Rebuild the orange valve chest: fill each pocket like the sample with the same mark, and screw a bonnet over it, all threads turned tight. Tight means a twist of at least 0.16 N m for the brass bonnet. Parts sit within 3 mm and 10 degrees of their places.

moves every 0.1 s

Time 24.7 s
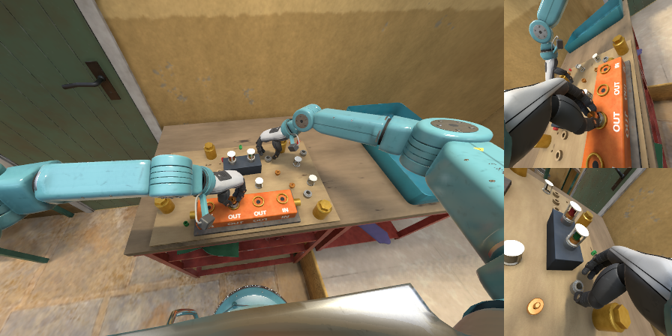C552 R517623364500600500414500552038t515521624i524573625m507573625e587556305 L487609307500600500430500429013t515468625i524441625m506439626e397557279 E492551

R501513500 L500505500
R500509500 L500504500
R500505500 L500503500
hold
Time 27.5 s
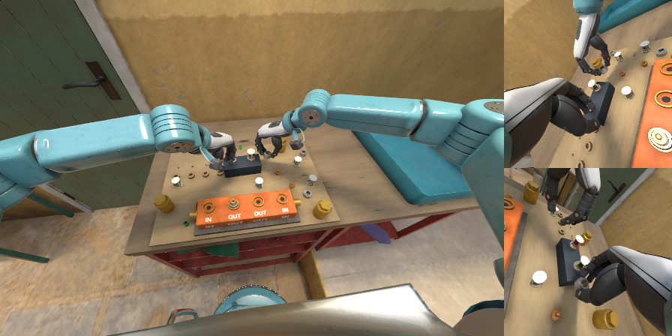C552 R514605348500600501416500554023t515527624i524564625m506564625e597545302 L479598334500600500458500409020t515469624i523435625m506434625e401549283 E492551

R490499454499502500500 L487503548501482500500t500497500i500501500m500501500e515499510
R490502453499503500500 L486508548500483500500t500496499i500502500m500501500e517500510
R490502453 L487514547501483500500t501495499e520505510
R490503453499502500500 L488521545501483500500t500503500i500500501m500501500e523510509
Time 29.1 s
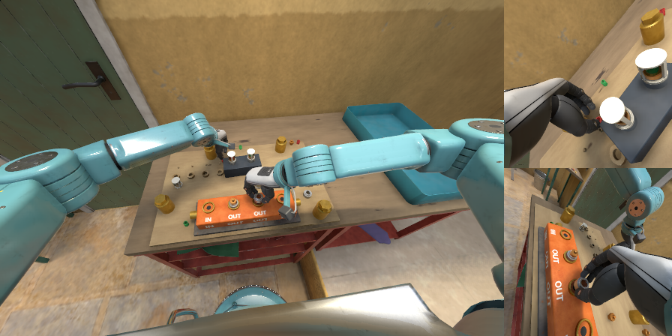C552 R506610310500600500419501559023t516527624i524564625m506564625e598552300 L471621363500600500490500401020t515471624i524435625m506435626e417559288 E492551

R500511500 L500518499500507500500
R500507500e499501501 L500516500
R500504500 L500511500
R500503501 L500506500
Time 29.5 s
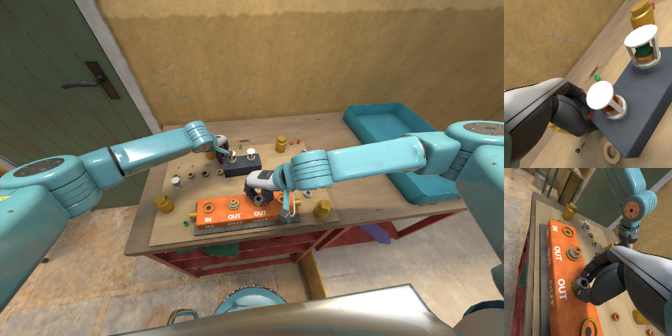C552 R506612310500600500419500559023t516527624i524564625m506564625e598553300 L471626363500600500486500401020t515471624i524435625m506435626e417562287 E492551

hold
hold
Rt499506499m500498500 L500501500
Rt500503500i500498500m500499500 Lt500495500i500505500m500506500
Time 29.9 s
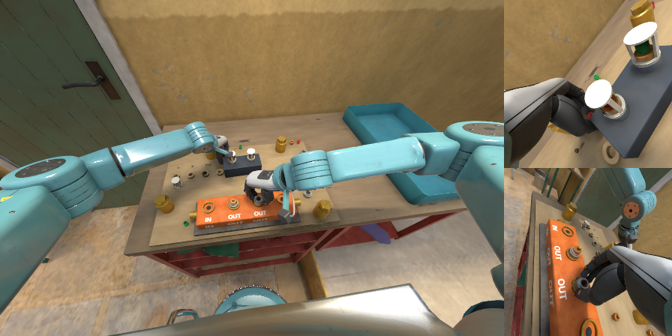C552 R506613310500600500419500559023t516527624i524564625m506564625e598553300 L471627363500600500486500401020t515471624i524436625m506436626e417563287 E492551

Rt501500500i500500501m500500499
R500500500t501499500i500501500m500501500 Lt500495500i500505500m500506500
Rt500498500i500502500m500502500 Lt500496500i500505500m500504500
Ri500502499m500503500 Lt500499500i500501500m500501500
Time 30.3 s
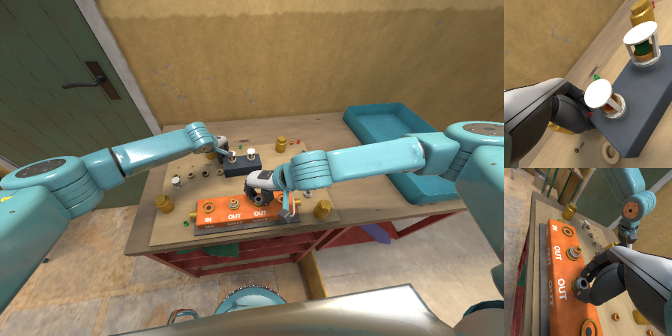C552 R506613310500600500419500559026t517525625i524566626m506566625e598553300 L471627363500600500486500401009t515466625i524442626m506442626e417563287 E492551

Rt500497500i500503500m500503500 Lt500496498i500501499m500502498
Rt499496500i500506500m500505500 Lt500497499
Rm500505500 Lt500496499i500502500m500503499
hold
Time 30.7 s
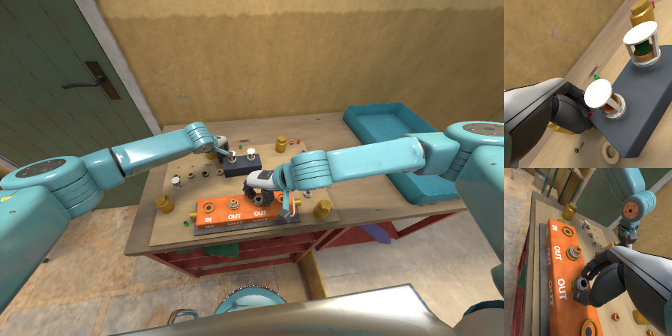C552 R506613310500600500419500559035t516521625i524572626m507571625e598553300 L471627363500600500486500401007t515465624i524443625m506442625e417563287 E492551

hold
Lm500503499
hold
R500496500 L500496500
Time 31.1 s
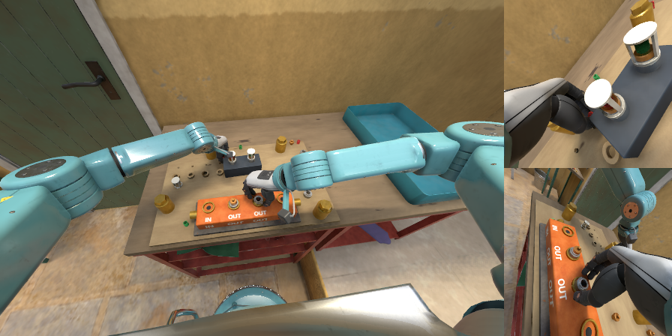C552 R506613310500600500419500559037t516521625i524572626m507572625e598553300 L471626363500600500486500401007t515465624i524443625m506443625e417563287 E492551

R500490500 L500490500t500496499
R505486506501502500500 L500480500e497487503
R514489517500505500500 L500470500e495481504
R523493529500508500500 L501461496500501501500
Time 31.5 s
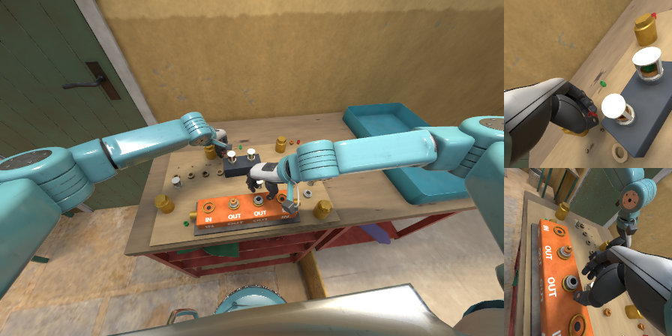C552 R509608315500600500422500563037t516521625i524572626m507572625e600550299 L471617363500600500486500401006t516465624i524443625m506443625e415558288 E492551

R530497539500510500500 L504457489500503500500
R534499543500512500500 L506458480500507500500
R536501545500512500500 L509466468499511500500t500496499m500503499
R536502545500512500500 L511477459499514500500t500495499i499502499m500504499e479487492
